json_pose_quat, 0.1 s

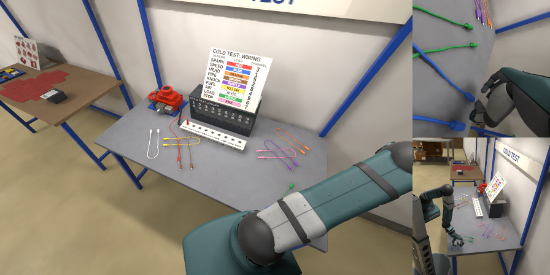R 76 -399 31, -40 -34 -85, 62 -79 2, 13, tips 18 27 106, 17 67 108, 6 43 74. Base. Head -15 49. Camera 15 152 856, 64 -17 -75, -26 -97 0
{"arm": {"position": [0.076, -0.399, 0.031], "rotation": [0.098, 0.910, 0.312, -0.253], "gripper": 0.013, "thumb": [0.018, 0.027, 0.106], "index": [0.017, 0.067, 0.108], "middle": [0.006, 0.043, 0.074]}, "base": [0.000, 0.000, 0.000], "head": [-0.259, 0.854]}

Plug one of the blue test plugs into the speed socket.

{"arm": {"position": [0.076, -0.400, 0.009], "rotation": [0.111, 0.897, 0.330, -0.274], "thumb": [0.017, 0.027, 0.106], "index": [0.017, 0.067, 0.107]}, "head": [-0.260, 0.855]}
